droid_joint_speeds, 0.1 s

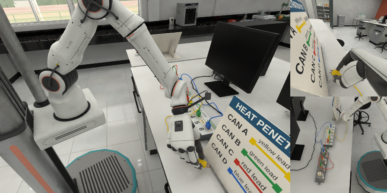R joints 38 35 112 123 -55 12, 416 -498 52, 28 -42 -87, -84 -54 -1, 7, tips 22 47 177, 22 88 178, 9 63 90, -14 59 80, -31 59 72. Torso joints 533. Camera 74 -687 590, 42 71 -56, 85 -53 -4

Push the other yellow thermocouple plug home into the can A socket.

[0.00, 0.00, 0.00, 0.00, 0.00, 0.00, 1.00, 0.000, 0.000, 0.000, 0.000, 0.000, 0.000, 0.000, 0.000, 0.000, 0.000, 0.000, 0.000, 0.000, 0.000, 0.000, 0.000]
